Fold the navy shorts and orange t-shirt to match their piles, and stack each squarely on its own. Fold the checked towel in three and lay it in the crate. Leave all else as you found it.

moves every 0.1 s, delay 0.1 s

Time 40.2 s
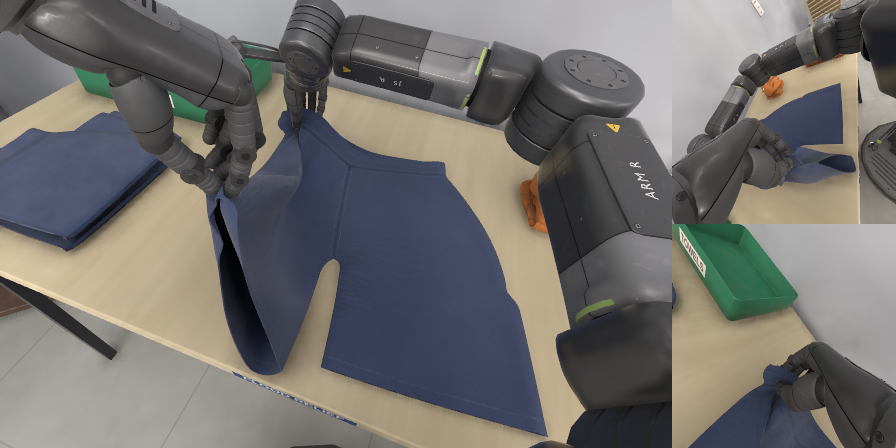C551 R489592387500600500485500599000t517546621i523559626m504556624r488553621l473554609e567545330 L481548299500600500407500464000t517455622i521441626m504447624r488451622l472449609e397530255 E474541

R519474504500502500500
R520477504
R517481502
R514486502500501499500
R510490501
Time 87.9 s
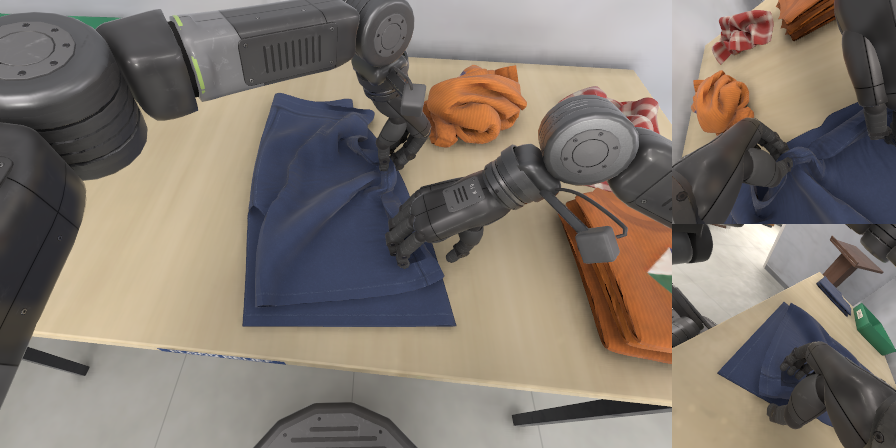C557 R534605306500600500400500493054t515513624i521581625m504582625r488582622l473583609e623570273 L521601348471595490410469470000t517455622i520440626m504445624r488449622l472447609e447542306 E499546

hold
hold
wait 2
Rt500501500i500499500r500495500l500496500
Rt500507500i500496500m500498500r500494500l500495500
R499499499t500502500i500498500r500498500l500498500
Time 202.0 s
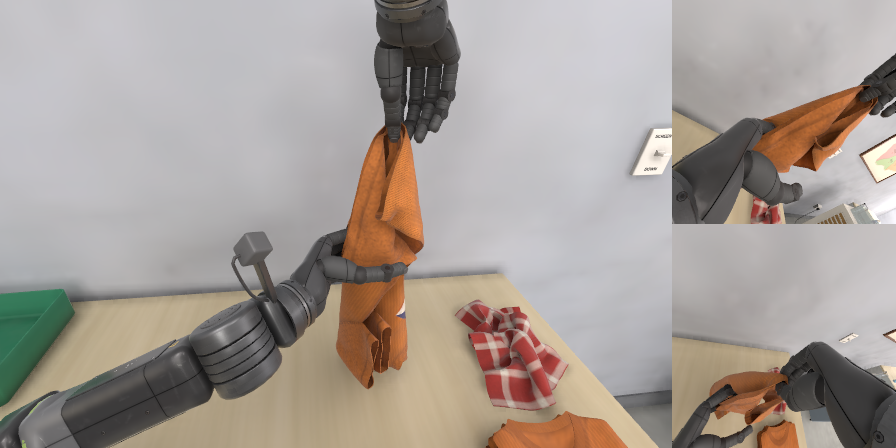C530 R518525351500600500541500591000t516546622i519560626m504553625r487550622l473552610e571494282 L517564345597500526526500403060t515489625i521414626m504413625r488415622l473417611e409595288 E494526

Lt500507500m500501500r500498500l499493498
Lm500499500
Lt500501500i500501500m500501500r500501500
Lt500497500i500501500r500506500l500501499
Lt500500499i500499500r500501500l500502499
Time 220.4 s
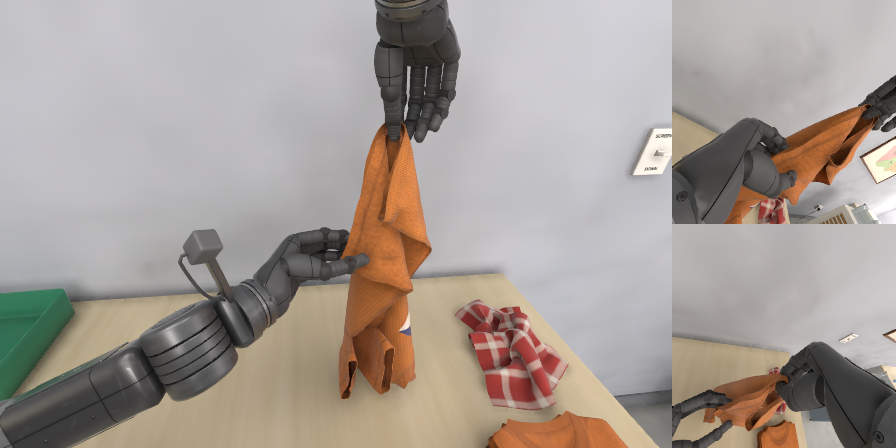C530 R518525351500600500541500591000t516546622i519560626m504553625r487550622l473552610e571494282 L507562344597500526526500403025t515473624i521433625m504433625r488433621l473431609e400593283 E494526

hold
L502499499
L504499499
L506500500
L507500501
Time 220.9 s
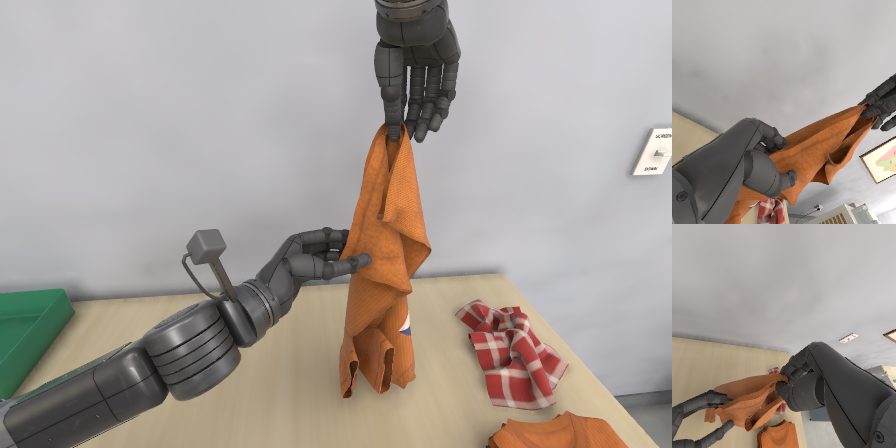C530 R518525351500600500541500591000t516546622i519560626m504553625r487550622l473552610e571494282 L508562344597500525525500403025t515473624i521433625m504433625r488433621l473431609e400593283 E494526

L507500501
L506499500
L504499499
L503499499
hold
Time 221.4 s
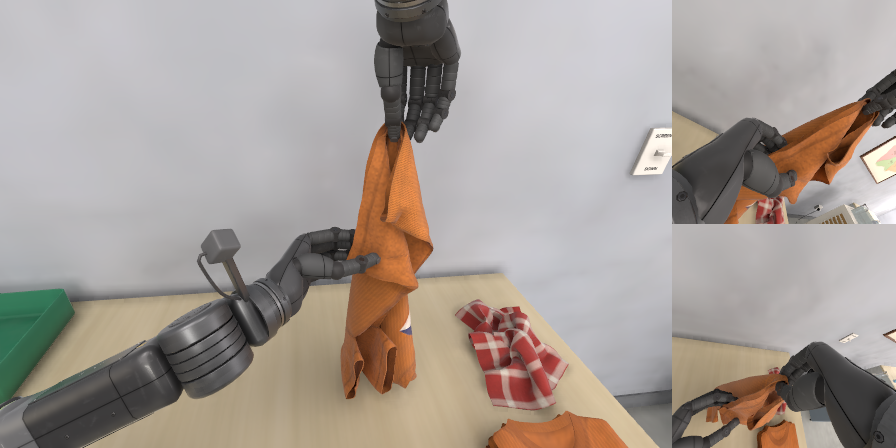C530 R518525351500600500541500591000t516546622i519560626m504553625r487550622l473552610e571494282 L510563345597500526526500403025t515473624i521433625m504433625r488433621l473431609e403594285 E494526

hold
hold
hold
Lt500499500i500499500r500504500l500504500
Lt501491498i500503500m500502500r500505500l500505500
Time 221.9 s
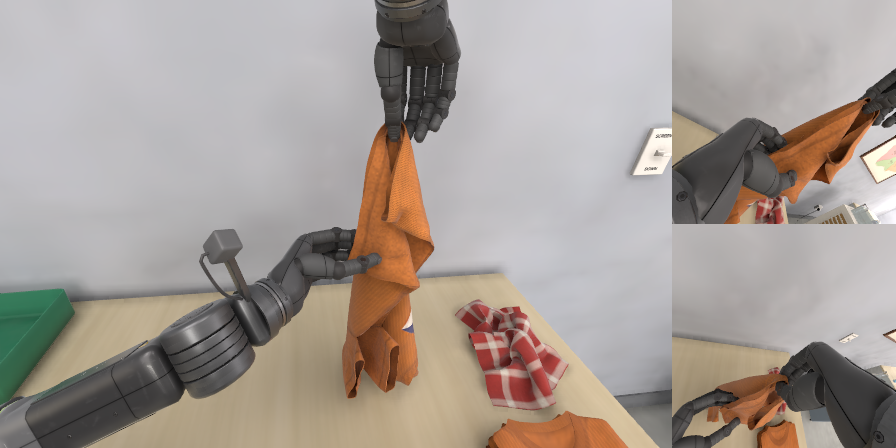C530 R518525351500600500541500591000t516546622i519560626m504553625r487550622l473552610e571494282 L511563345597500526526500403025t515473624i521433625m504433625r488433621l473431609e403594285 E494526

Lt501483495i499507498m500504499
Lt502479493i499510497m500505498
Lt502478491i499513496m500507498r500502500l500502500
L501499500t502485494
Lt502487494i500510497m500505499r500502500l500502500
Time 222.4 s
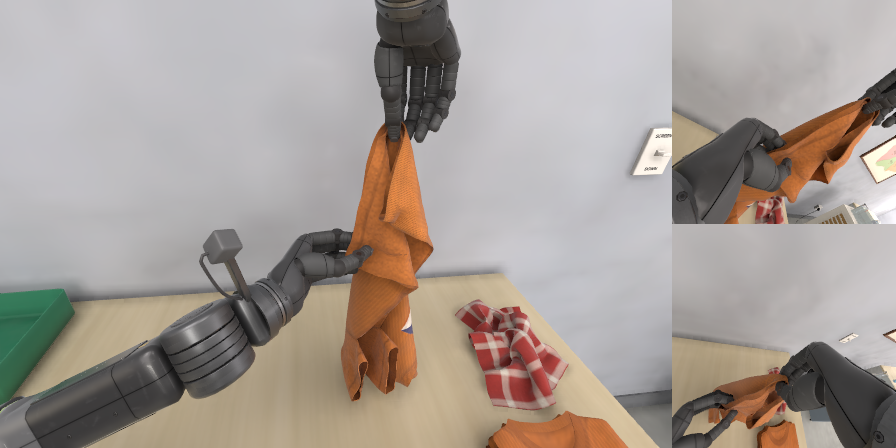C530 R518525351500600500541500591000t516546622i519560626m504553625r487550622l473552610e571494282 L510563345597500526526500403000t516454619i520440623m504440623r488438621l473436609e403594285 E494526

Lt502486494i500512496m500504499r500503500l500502500
L500499499l500503500
Lt502485493i499513496m500504499r500503500l500503500
Lt502485493i499514496
L500499500t502484493m501505499r500502500l500502500
Lt502483492i500515495r500502500l500502500
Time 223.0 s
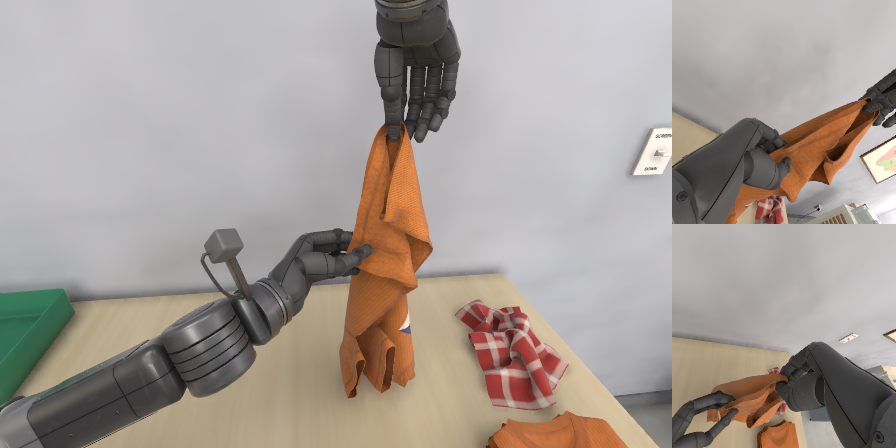C530 R518525351500600500541500591000t516546622i519560626m504553625r487550622l473552610e571494282 L511563345597500525525500403000t516454620i520440625m504443623r488442621l472441609e404594285 E494526

Li500516494m501505498r500502500l500502500
Lt502482491m500506498r500502500l500502500
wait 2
Lt502482491i498517494r500501500l500501500
hold
Lm500506498
Lt503481490i499517493r500501500l500501500
Lm501506497
Lt503480490i499518493m501506497
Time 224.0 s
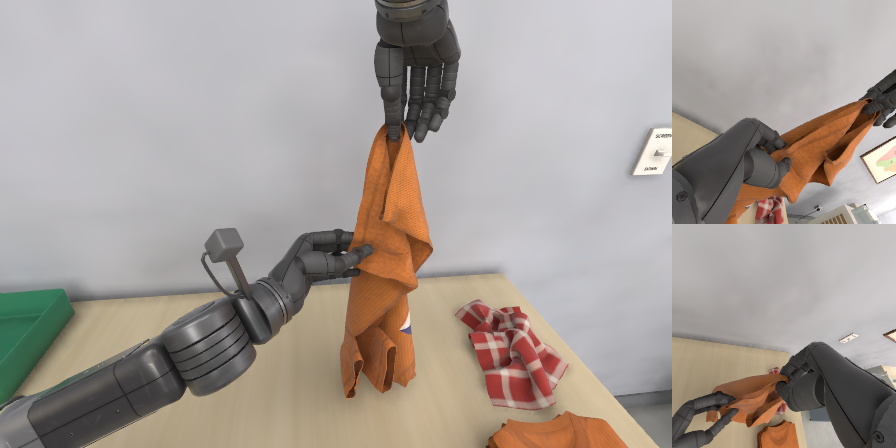C530 R518525351500600500541500591000t516546622i519560626m504553625r487550622l473552610e571494282 L511563346597500526526500403000t516453621i520440625m504444624r488447621l472445609e404594285 E494526

Lr500501500
hold
Li500518493
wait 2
R499499498500497502500 L493495498500501503500m500507497e489485500
R499499498501495504500 L485491498499501506500e479471498
R498498497502492505500 L475484498498502511500e470455495
R497498497502490507500 L470480497497502514500e467445492
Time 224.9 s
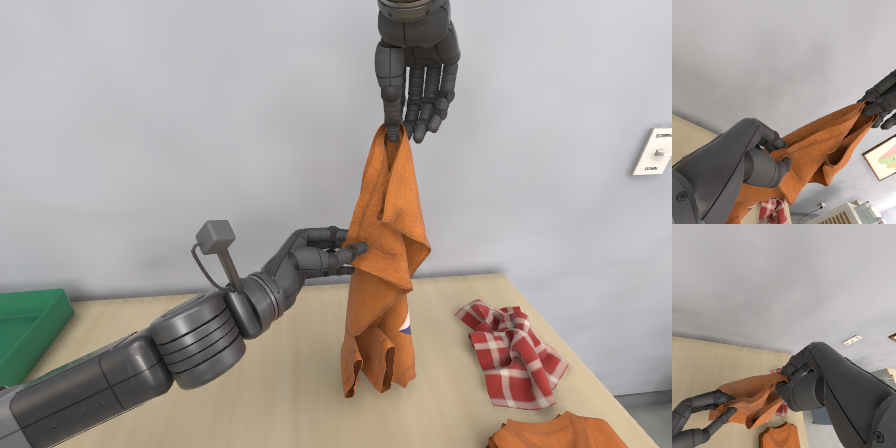C530 R518525351498600500537501593000t516546622i519560626m504553625r487550622l473552610e573495282 L508561345597504525525500403000t516453621i520440626m504444624r488447621l472445609e399589285 E494526

R498499497502488508500 L469475497497502516500
R499499498502488508500 L471472498496502516500
R500498498502489509500 L474469499497503515500
R500499498502489510500e523509499 L478469499497503515500
R500500498502489511500 L482469499497503514500
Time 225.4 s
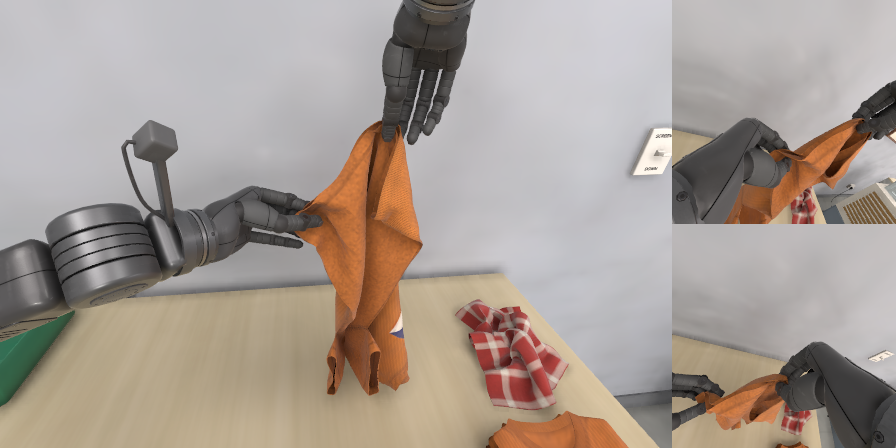C530 R516525351484599502518501598000t517546622i519560626m504553625r487550622l473552610e584498283 L492550344593531520521501402000t515453621i520440626m504444624r488447621l472445609e386560278 E494526

R501499498501490512500 L484465499497504514500
R502500498500490512500 L485464500498504514500l500501500
R502499498500490513500 L486461500498504514500
R501500498501490513500 L489461499498503513500
R500499498501490513500 L490460498498503513500e515468503
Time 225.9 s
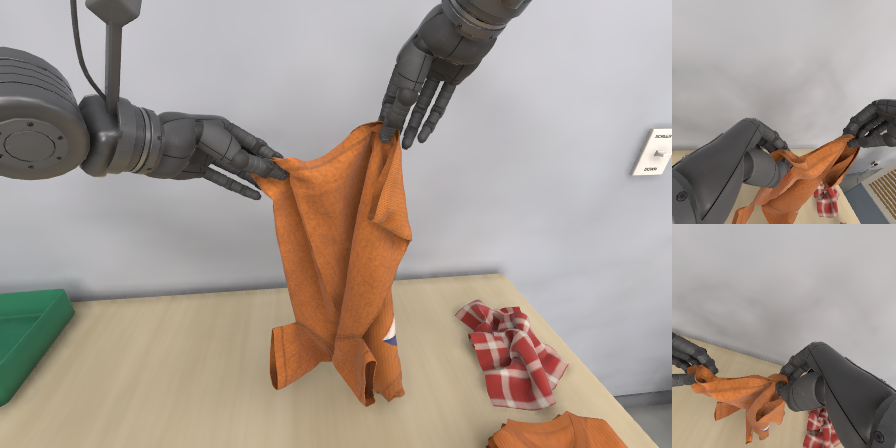C530 R515525350463593498499502600000t517546622i519560626m504553624r487550622l473552610e596506284 L483533345583554513515500401000t515453621i520440626m504444624r488447621l472446609e386543276 E494526

R498499497500494512500 L491461498499502512500e516468502
R495497497499498513500 L491460498499501510500
R490495496499500513500 L492460498499500509500
R487494496499500513500 L493461498499500509500
R486493497499500512500 L494463498500500508500
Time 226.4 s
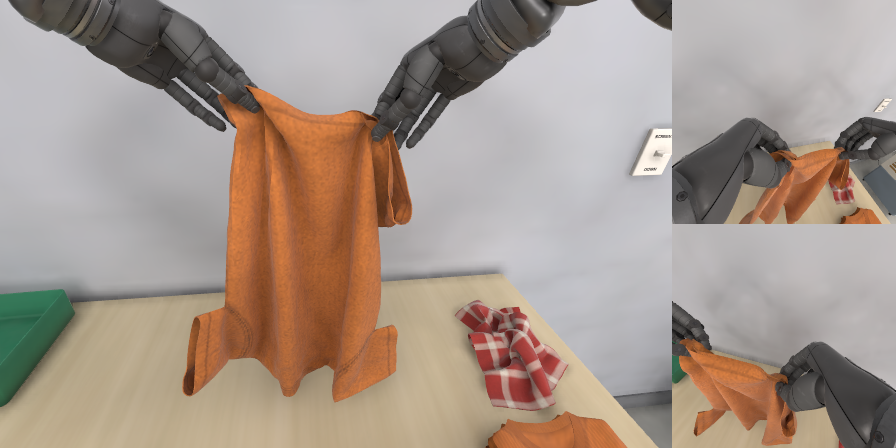C530 R512524349443582494490500599000t517546622i519560626m504553624r487550622l473552610e603514285 L477513344571570508512500401000t515453621i520440626m504444624r488447621l472446609e394527278 E494526

R486493497499500510500 L496468498500500507500
R488494497499500508500e499500500 L498476498500500506500
R491495497499500506500 L499482499500500504500
L499490499
hold
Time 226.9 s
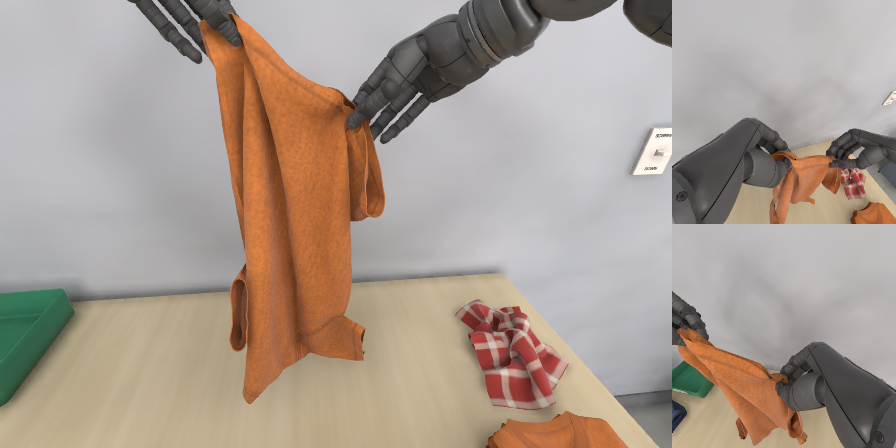C530 R506521348430571492490501599000t517546622i519560626m504553624r487550622l473552610e604515286 L475499344562578507511500401000t515453621i520440626m504444624r488447621l472446609e404516278 E494526

R499499499
hold
hold
hold
hold
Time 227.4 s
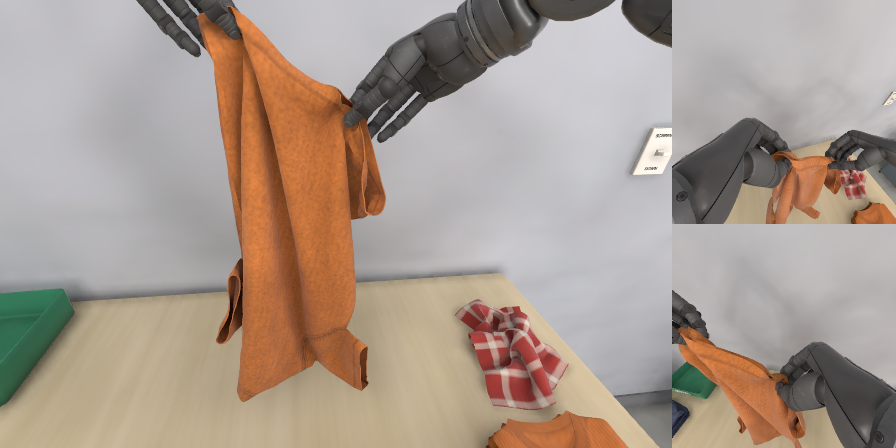C530 R505520348430571492490501599000t517546622i519560626m504553624r487550622l473552610e603515286 L475498344561579507512500401000t515453621i520440626m504444624r488447621l472446609e405516278 E494526

R499499499
hold
hold
hold
hold
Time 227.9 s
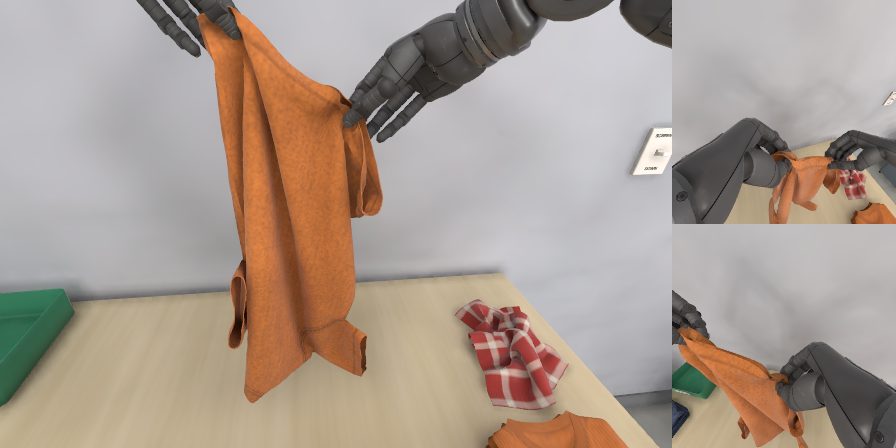C530 R505521348430571492490501599000t517546622i519560626m504553624r487550622l473552610e603515286 L475498344561579507512500401000t515453621i520440626m504444624r488447621l472446609e405516278 E494526

hold
hold
hold
hold
R495504498
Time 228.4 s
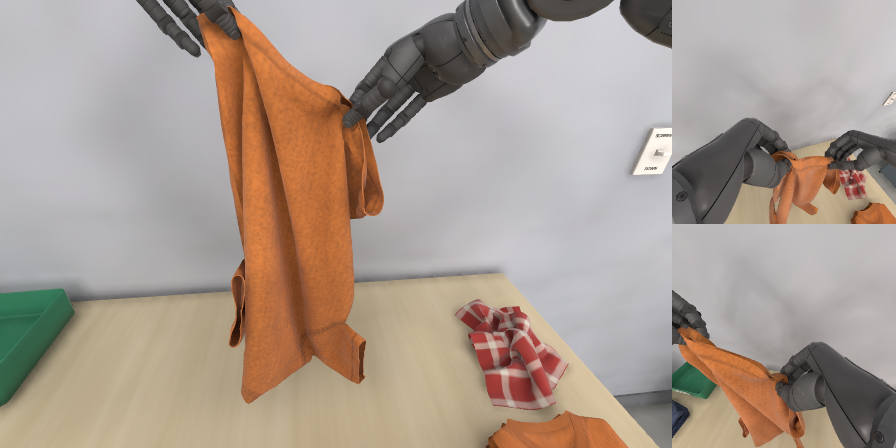C530 R505521348430571492490501599000t517546622i519560626m504553624r487550622l473552610e603515286 L475498344561579507512500401000t515453621i520440626m504444624r488447621l472446609e405516278 E494526

R490508498
R488511497
R489510497
R493506498
hold
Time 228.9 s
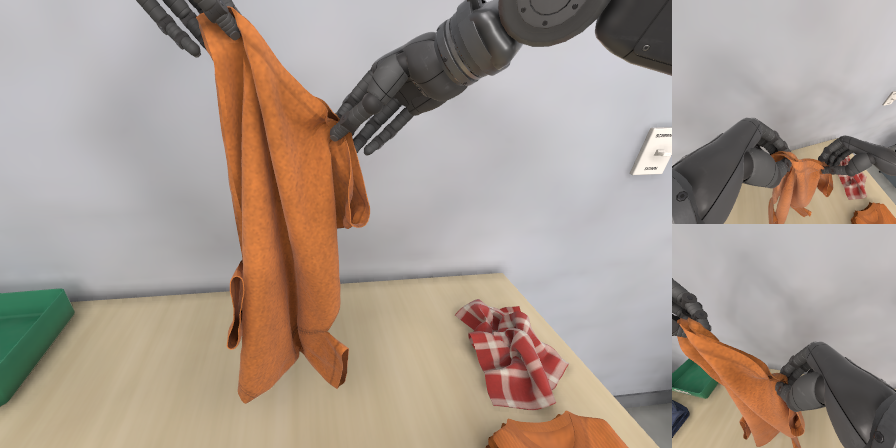C530 R501525348430571492490501599000t517546622i519560626m504553624r487550622l473552610e602515287 L475498344561579507512500401000t515453621i520440626m504444624r488447621l472446609e405516278 E494526

hold
hold
hold
Rt502520490i501481493m501494497
Rt500510496i501487496m501498499r500504500l499503500
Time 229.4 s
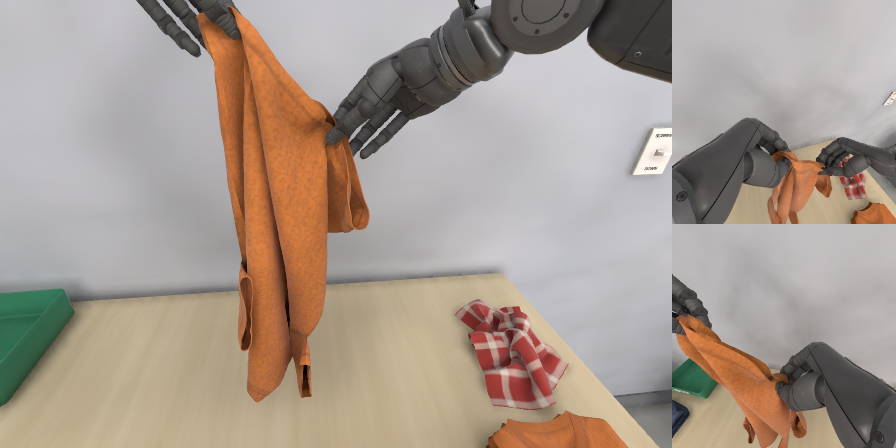C530 R500525348430571492490501599000t517546622i519560626m504553624r487550622l473552610e602515287 L475498344561579507512500401000t515453621i520440626m504444624r488447621l472446609e405516278 E494526

Rt499496501i501495498m500503500r500507500l499508500
Rt497490503i499499499m500505501r500507500l500506500
Rt497489503m500505501r500506500l500506500
Rt498490502
Rt499493500i500504500m500505500r500505500l500506500
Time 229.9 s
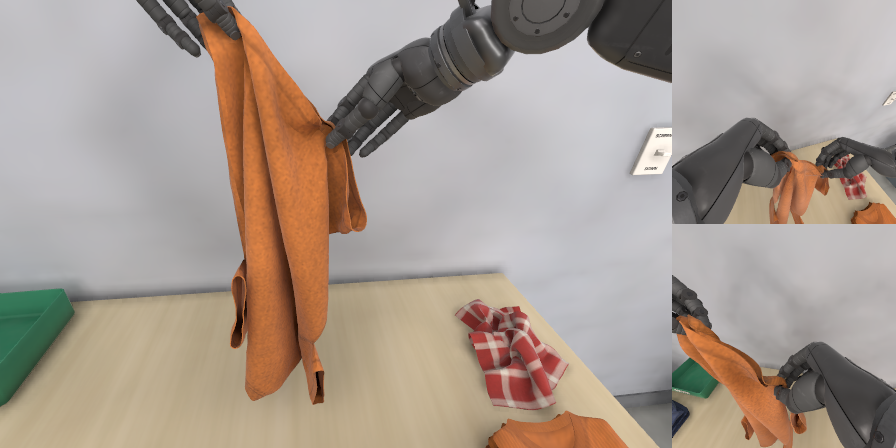C530 R500525348430571492490501599005t515538624i521558625m504558625r487557622l472559609e602515287 L475498344561579507512500401000t515453621i520440626m504444624r488447621l472446609e405516278 E494526

Rt500496500i500504500r500505500
hold
hold
Rt501496500i500504500m500504500r500504500l500504500
Ri500504500
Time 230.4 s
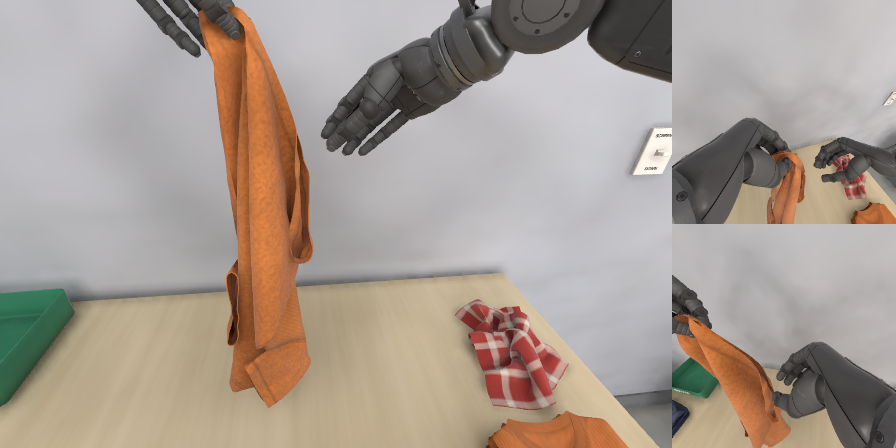C530 R500525348430571492490501599016t515531625i521562625m504562625r487563622l472565610e602515287 L475498344561579507512500401000t515453621i520440626m504444624r488447621l472446609e405516278 E494526

Ri500504500
Rt500499500
Rt500497500i500504500m500504500r500504500l500504500
Rt500496500i500504500m500504500r500504500l500505500
hold
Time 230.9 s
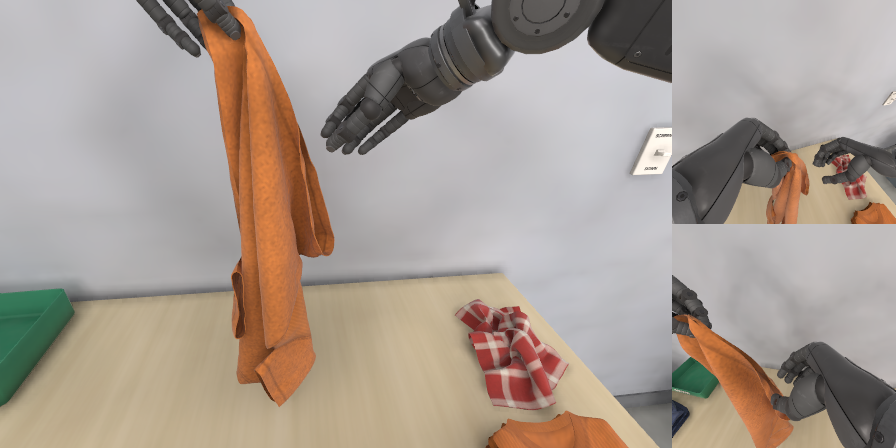C530 R500525348430571492490501599025t515527625i521567625m504567625r487567622l472569610e602515287 L475498344561579507512500401000t515453621i520440626m504444624r488447621l472446609e405516278 E494526

hold
hold
hold
Rt500496500i500504500m500504500r500504500l500504500
hold
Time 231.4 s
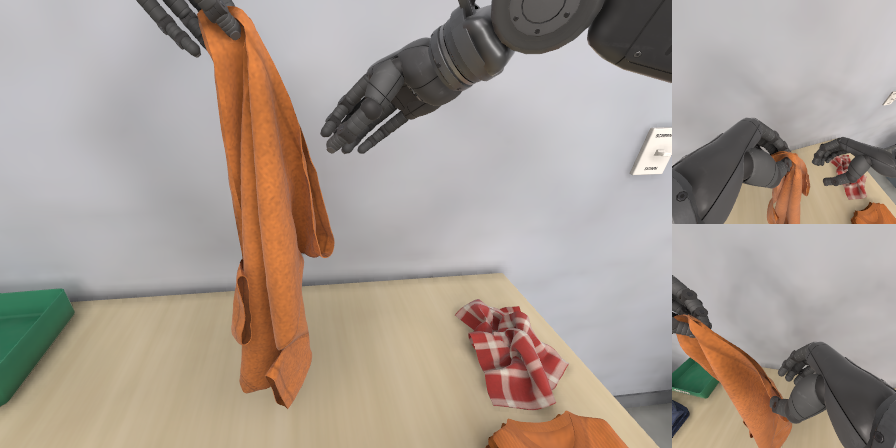C530 R500525348430571492490501599032t515524625i521570625m504570625r487570622l472573610e602515287 L475498344561579507512500401000t515453621i520440626m504444624r488447621l472446609e405516278 E494526

Rr500504500
hold
hold
hold
hold
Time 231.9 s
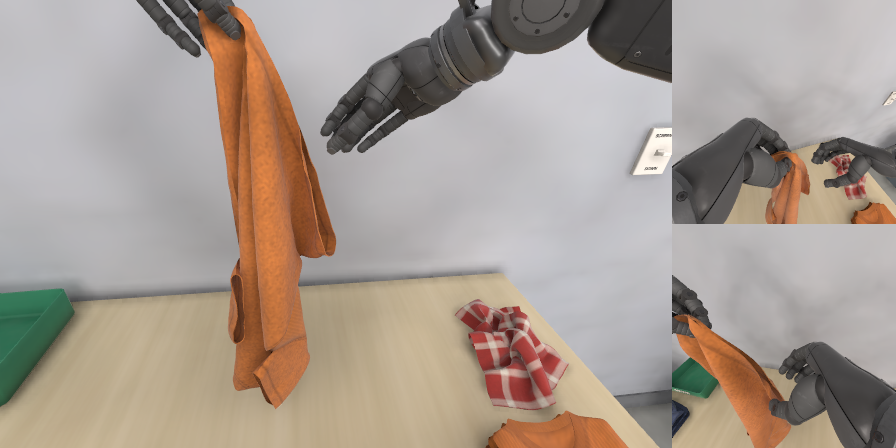C530 R500525348430571492490501599039t515520625i521574625m504574625r487575622l472577610e602515287 L475498344561579507512500401000t515453621i520440626m504444624r488447621l472446609e405516278 E494526

hold
hold
hold
hold
hold
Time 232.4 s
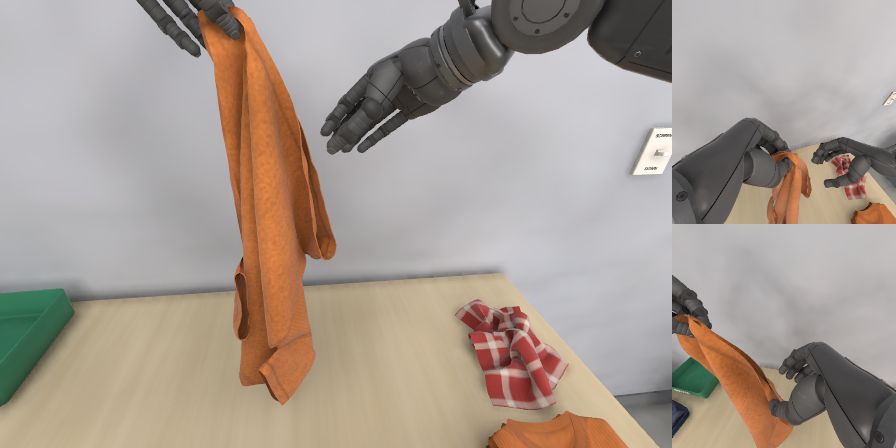C530 R500525348430571492490501599039t515520625i521574625m504574625r487575622l472577610e602515287 L475498344561579507512500401000t515453621i520440626m504444624r488447621l472446609e405516278 E494526

R506496499500500501500t500498500i500502500m500502500r500501500l500501500
R515492499500500503500
R526489498500500506500t500493500i500507500m500507500r500507500l500507500
R533489497500500508500t500498500i500501500m500502500r500502500l500502500e526516488
R536495496499501511500t500494500i500506500m500506500r500506500l501506500e530521485
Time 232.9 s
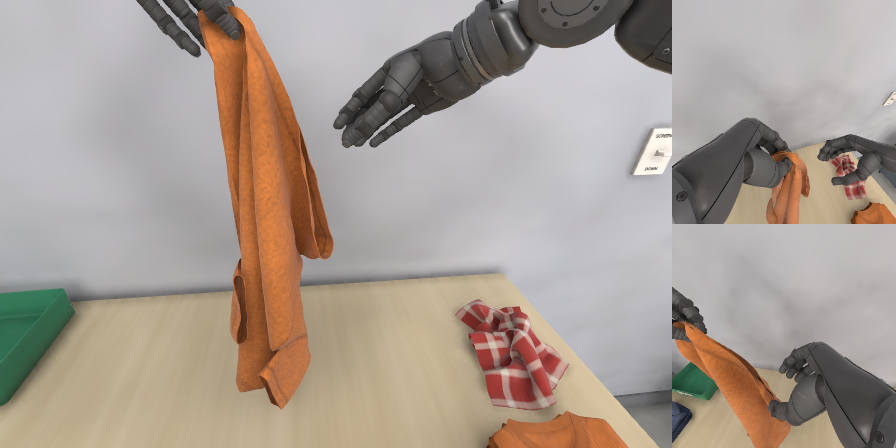C530 R508522347426566492490500599047t515516625i521578625m504578625r487579622l472581610e609519284 L475498344562578507512500401000t515453621i520440626m504444624r488447621l472446609e405516278 E494526

R535503495499502513500t500498500i500501500m500501500r500501500l501501500e532527482
R533514493499502514500t500493500i500507500m500507500r500507500l500507500e533533480
R528522492499503513500t500498500i500501500m500501500r500501500l500502500
R524528491499503513500t500494500i500506500m500506500r500506500l500505499
R520531491500503513500t500498500i500502500m500502500r500502500l500501499
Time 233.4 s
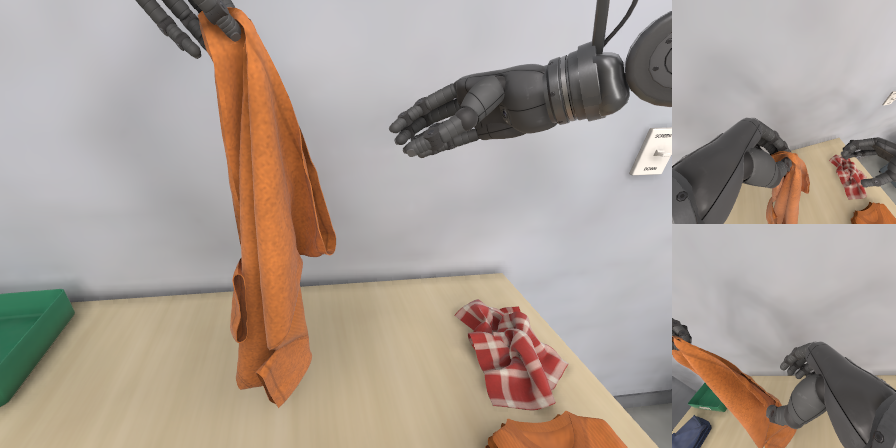C530 R523526346413549494493500600058t515511625i521583625m504584625r487584622l472587610e622532276 L475498344561579507512500401000t515453621i520440626m504444624r488447621l472446609e404516278 E494526

R514534491500503513500t500493500i500507500m500507500r500507500l500504499
R509537492499503513500t500491500i500509500m500509500r500509500l500506498
R503538492499503513500
R499537493500503512500l500504499
R497529494501502510500
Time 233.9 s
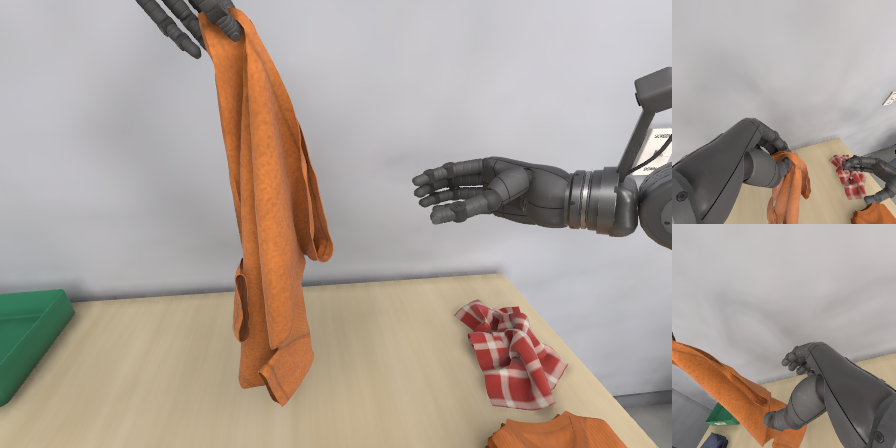C530 R529544342404527499499501600077t515501625i521593626m504593626r487593622l472593608e632549266 L475498344561579507512500401000t515453621i520440626m504444624r488447621l472446609e404516278 E494526

R496522496500501507500l500501500
R496518497500501506500l500501500
R495518497500501505500
R494516496500500504500
R495513497500500504500
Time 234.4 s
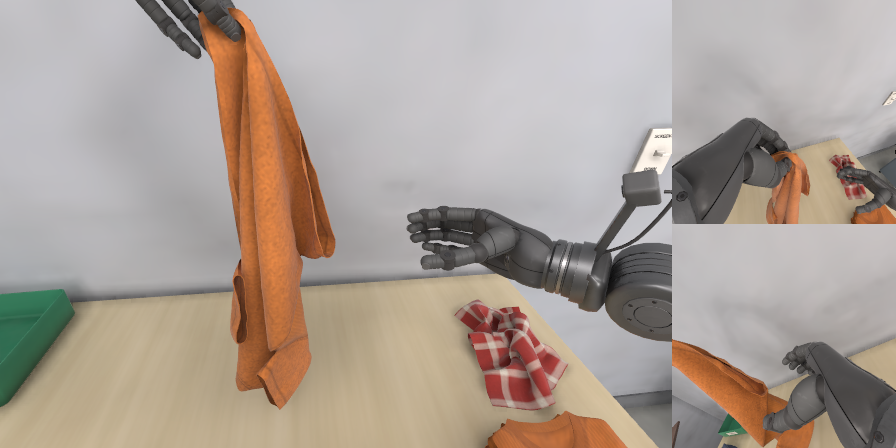C530 R528557341401513502502500600080t515499625i521594625m504594625r487595622l472595607e634554264 L475498344561579507512500401000t515453621i520440626m504444624r488447621l472446609e404516278 E494526

R495512498500501504500
R495512498500501503500
R494513498500501503500
R494512497500501504500e498522502
R496510498500501503500e498518501
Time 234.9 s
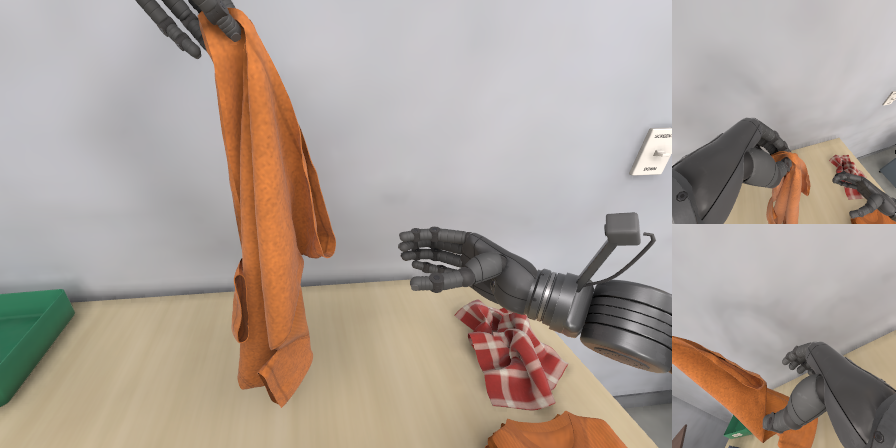C530 R526563340400507502502501600080t515499625i521594625m504594625r487595622l472594607e633564266 L475498344561579507512500401000t515453621i520440626m504444624r488447621l472446609e404516278 E494526

R498504499e499509500
Re500503500
hold
hold
hold
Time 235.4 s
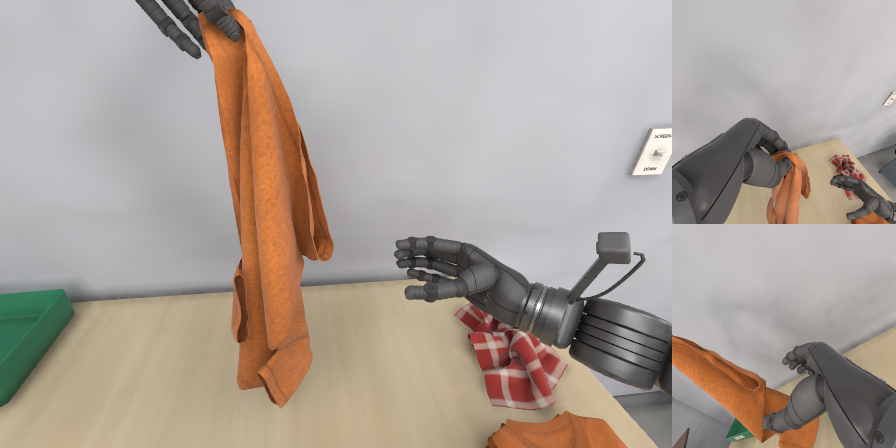C530 R525566339400504503503501600080t515499625i521594625m504594625r487595622l472594607e633569266 L475498344561579507512500401000t515453621i520440626m504444624r488447621l472446609e404516278 E494526

hold
hold
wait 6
R498499499
hold
R499499499
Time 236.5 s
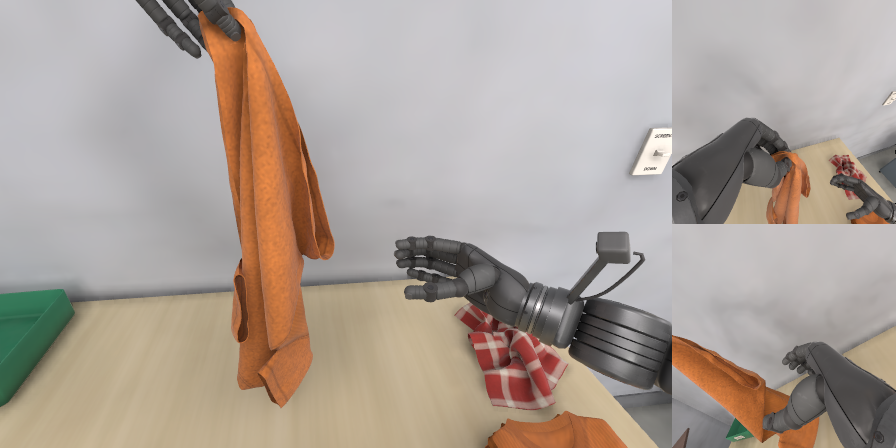C530 R525566339400504503503501600080t515499625i521594625m504594625r487595622l472594607e633569266 L475498344561579507512500401000t515453621i520440626m504444624r488447621l472446609e404516278 E494526

hold
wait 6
R495495499500503500500t500502500i500498500m500498500r500498500l500499500e497505504
R490491499500507500500t500503500m500499500r500495500l500497501e496508508
R483488500500511499500t501513501i500493501m500496500
R479486502500513498500t500502500i500496500m500496500r500498500l500497501
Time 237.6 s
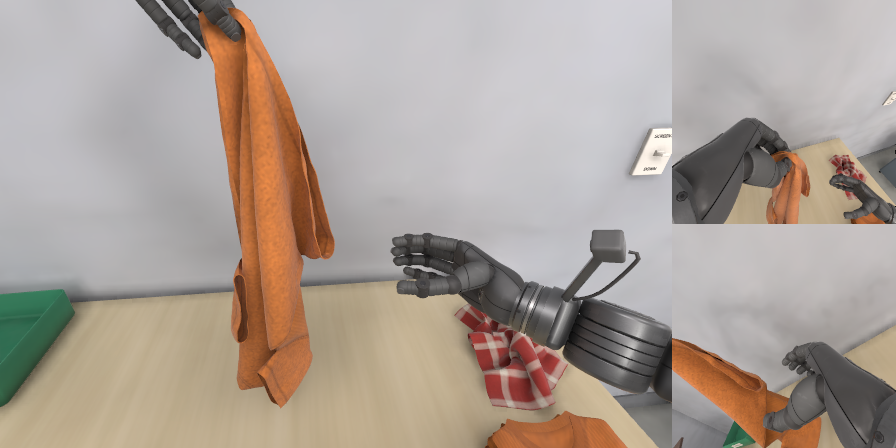C530 R522564340401504510510501600076t515502625i521592625m504593625r487592622l473590609e632571267 L475498344561579507512500401000t515453621i520440626m504444624r488447621l472446609e404516278 E494526

R476487503500514499500t500502500i500496500m500495500r500496500
R475490504500514499500t500499499i500498499m500495500l499498500
R474493505500513499500i500496500m500495500r500496500l499499499
R473495505500512499500t500502500i500496500m500495500r500496500l499500499
R474498506500507499500t500504500i500495500m500495500r500496500l499502499
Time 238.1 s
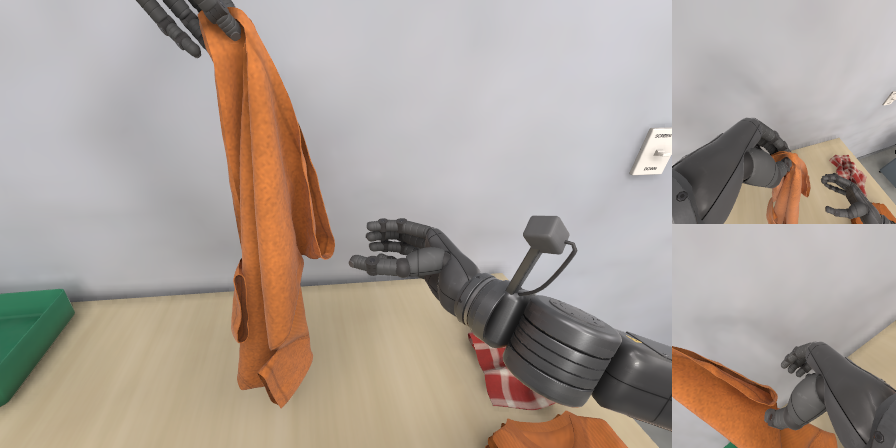C530 R510559343406506533533501594064t515506625i521586625m504586625r487587622l473583611e620579285 L475498344561579507512500401000t515453621i520440626m504444624r488447621l472446609e405516278 E494526

R475499508r500496500l499508498
R476500509t500503500e475504521
R476500508t500502500i500498500m500498500e476503519
R478501508t500507500i500495500m500497500l500502499e477504516
R482501507t500501500i500499500m500500499l500499500e481504512
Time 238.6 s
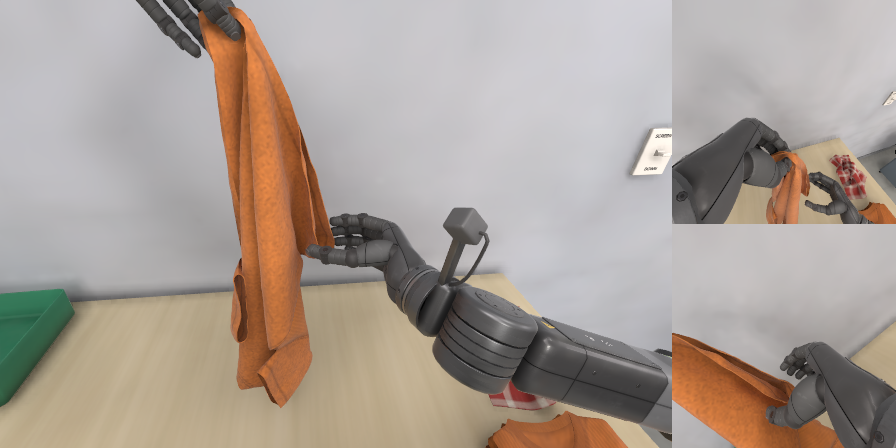C530 R497559348407507537537500593056t515510625i521581625m504581626r487582622l472590609e605584298 L475498344561579507512500401000t515453621i520440626m504444624r488447621l472446609e405516278 E494526

R486501505t500501500i500501500m500501500l500496500
R490501503
hold
Rl500497500
hold
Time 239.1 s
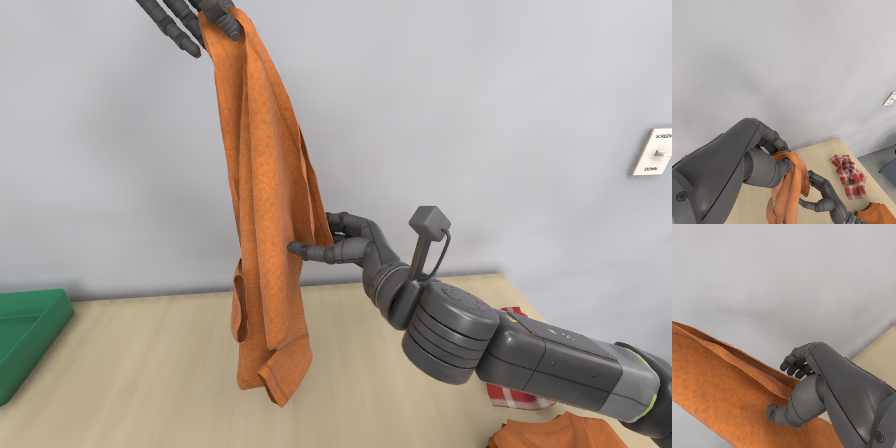C530 R492560350407507537537500593054t515513625i521581625m504582626r487582622l472585609e598586302 L475498344561579507512500401000t515453621i520440626m504444624r488447621l472446609e405516278 E494526

R500499499
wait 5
Rt500503500i500497500m500497500r500497500l500497500
Rt500504500i500498500m500499500r500493500l500494500
Rt500511498i500494499m500497499
Rt500502500i500498500m500498500r500497500l500498500
R501498499t500507499i500495500m500496500r500496500l500496500
Rt500498500i500499500m500498500r500500499l501500500
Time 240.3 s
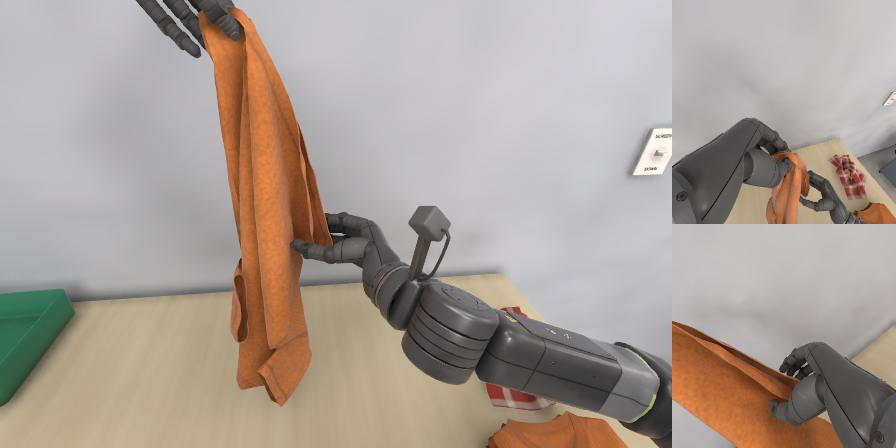C530 R492560350407507537537500593043t515520624i521576625m504579625r487576622l472578609e598586303 L475498344561579507512500401000t515453621i520440626m504444624r488447621l472446609e405516278 E494526

Rt500503500r500497500l500497500
Rt500498500m500499500r500499500l500499500
Rm500500501r500497500l500497500
Rt500505499i500497500m500498500r500497500l500497500
Rt500501501i500498501m500497500r500499500l500499500
Rt500504500i500499500m500498499r500498500l500498500
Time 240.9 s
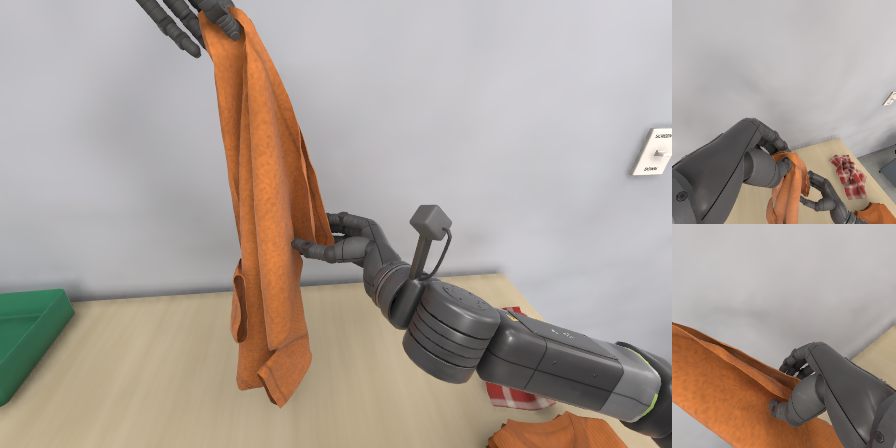C530 R492560350407507537537500593041t515520624i521575625m504576626r487572622l473574609e599586302 L475498344561579507512500401000t515453621i520440626m504444624r488447621l472446609e405516278 E494526

Rt501511498i500495499m500496499r500498500l500498500
Rt500499500i500499500m500499500r500499500l500499500
Rt500498500m500499500r500499500l500499500
R501499498t500501500i500499500m500499500r500498500l500498500
Rt500500501i500498500m500498500r500499500l500499500
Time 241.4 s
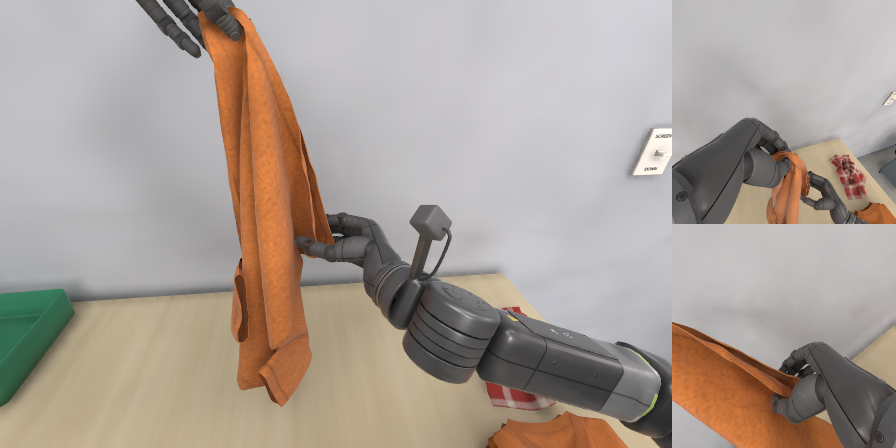C530 R492560350407507537537500593033t515525624i521572625m504573625r487570622l472572609e599586302 L475498344561579507512500401000t515453621i520440626m504444624r488447621l472446609e405516278 E494526

Rt500503500m500499500r500498500l500498500
R500499499t500509498i500495499m500497499r500498500l500497500
Rt501514496i500492498m500496499r500497500
Rt501517495i500490498m500495499r500497500l500497500
Rt499494502i500500501m500497501r500500499l500501500
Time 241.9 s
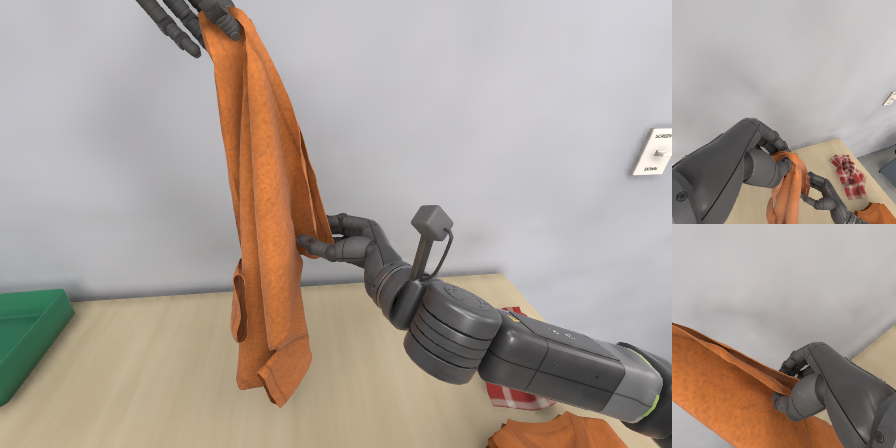C530 R492560350407507537537500593020t516533622i521566624m504569624r487567622l472569609e599586302 L475498344561579507512500401000t515453621i520440626m504444624r488447621l472446609e405516278 E494526

Rt499497502i500502501m500500501r500498500l500498500
Rt500504500i500498500m500498500r500498500l500497500
Rt502519493i500490497m500495498r500497500
Rt502517494r500497500l500497500
R501499499t502516493i499490497m500494498r500497500l500497500
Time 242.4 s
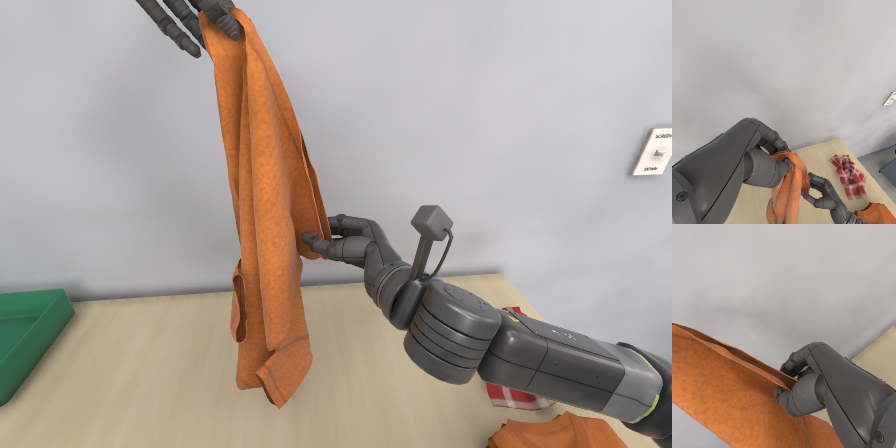C530 R492560350407507537537500593006t516542621i521560624m504565624r487564621l472565609e599586302 L475498344561579507512500401000t515453621i520440626m504444624r488447621l472446609e405516278 E494526

Rr500497500
R501499498t502515493i499490497m500496500
Rt502516492i500488496m500496499r500498500l500498500
Rt502517492r500498500
Ri500487496m500496499r500498500l500498500
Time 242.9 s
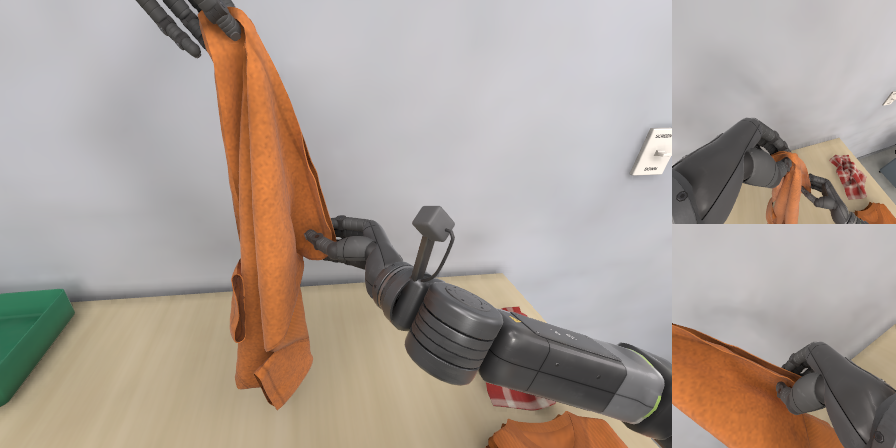C530 R492560350407507537537500593000t516545620i520560624m504559623r487560621l472562609e599586302 L475498344561579507512500401000t515453621i520440626m504444624r488447621l472446609e405516278 E494526

Rt502517492r500498500l501498500
Rt502517491i499485495m500496499r500498500
Rt502518491m500496499r500498500l500498500
hold
Rm500496499
Rt503519491i499484495m501495499r500499500l500499500
hold
Rt503520490i500484494r500499500l500499500
Rt503521490i500483494m500494498r500498500l500498500
Ri500483493
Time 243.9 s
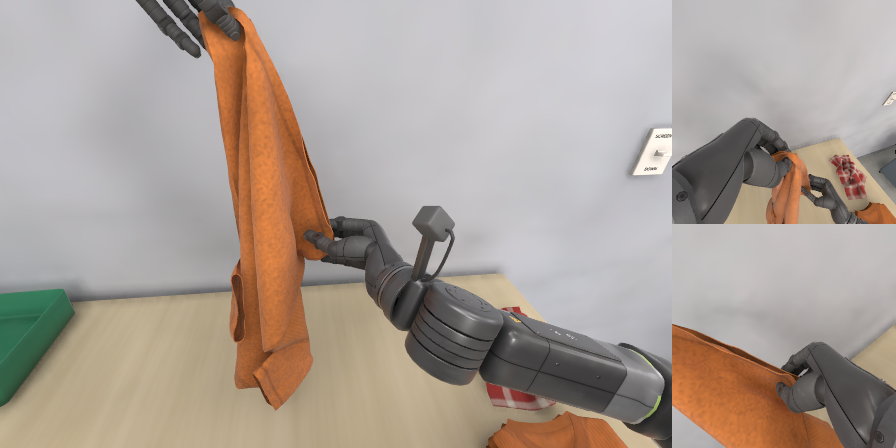C530 R492560350407507537537500593000t516545621i521559625m505557624r487556621l472558609e599586302 L475498344561579507512500401000t515453621i520440626m504444624r488447621l472446609e405516278 E494526

R501499499
Rt502522489r500499500l500499500
Ri498482493m500494497
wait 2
Rr500499500
hold
R502498499500500499500 L499499498
R506495499499499496500 L498499498500500501500
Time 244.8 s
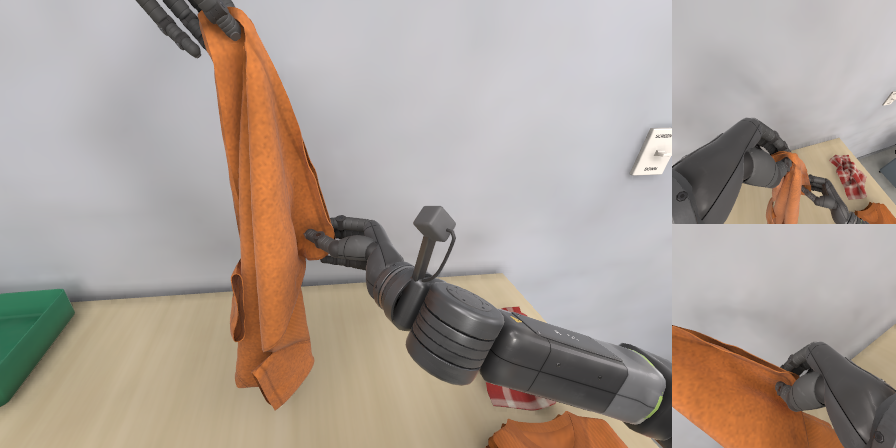C530 R493560350407507537537500593000t517546622i522560626m504557624r487553621l472555609e599586302 L475498344561579507512500401000t515453621i520440626m504444624r488447621l472446609e405516278 E494526

R512491499498497493500l501499500 L496500498
R517488500497495490500 L494501498500500501500
R519485500496494489500 L493503498500500501500
R519483500496493488500e522464489 L493503498500500502500
R519483500496493488500e520464488 L492504498
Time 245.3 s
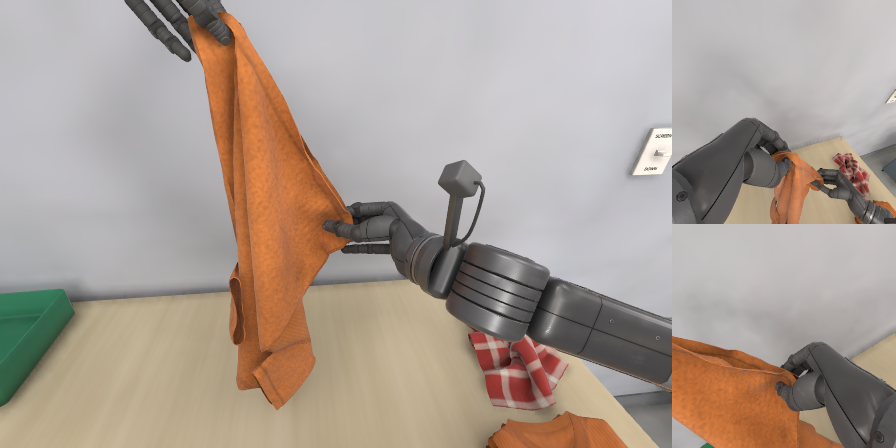C530 R500556350407523529530500595000t517546622i522560626m504557624r487553621l473555609e607575299 L472500343560580507512500401000t515453621i520440626m504444624r488447621l472446609e403516278 E494526

R518482500496494488500 L491505498500500501500
R517481500496494487500 L491506498499500501500
R515481500497494487500 L491505497499500502500e494500495
R514481500498494487500 L491507497500500503500
R514480499498494487500 L491508497500500504500
